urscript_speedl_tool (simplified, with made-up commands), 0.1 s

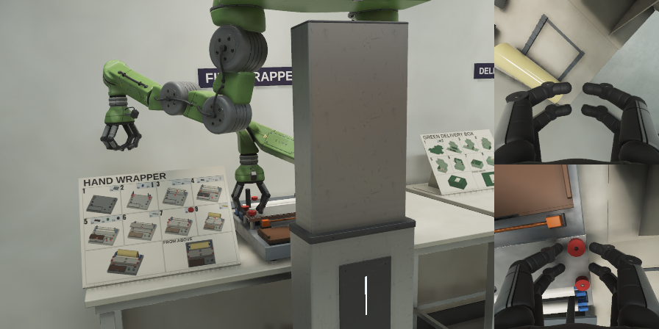R -3 350 1290, 0 100 -1, -98 0 -18, 39, tips 18 -28 146, 18 27 147, -18 27 147, -18 -27 146. L -425 151 1367, 0 100 0, -60 0 -80, 14, tips 18 15 131, 18 -15 131, -18 -15 130, -18 15 131. Base. Camera 462, -1 15 99, 100 4 0

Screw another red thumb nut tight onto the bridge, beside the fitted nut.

right: speedl(in_tool([-0.002, 0.038, 0.003, 0.02, 0.01, -1.93]), a=5)
right: rq_move(176)
right: set_thumb([0.000, 0.000, 0.000])
right: set_index([0.000, 0.000, 0.000])
right: set_middle([0.000, 0.000, 0.000])
right: set_ring([0.000, 0.000, 0.000])
left: speedl(in_tool([0.000, 0.000, 0.000, 0.00, 0.00, 0.00]), a=5)
left: rq_move(227)
left: set_thumb([0.000, 0.000, 0.000])
left: set_index([0.000, 0.000, 0.000])
left: set_middle([0.000, 0.000, 0.000])
left: set_ring([0.000, 0.000, 0.000])
set_base([0.000, 0.000, 0.00])
